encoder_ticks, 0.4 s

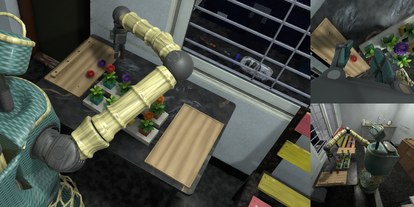R joints 121 26 62 98 117 75 -65, 737 -20 220, -1 0 -100, -80 -60 1, 60. Torso joints 533. Base. Camera -382 -664 1428, 60 20 -77, 48 -86 15
3422,2341,2759,3169,3376,2899,1310,60,533,0,0,2048

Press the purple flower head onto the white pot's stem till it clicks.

3359,2258,2753,3100,3352,2855,1328,60,533,0,0,2048
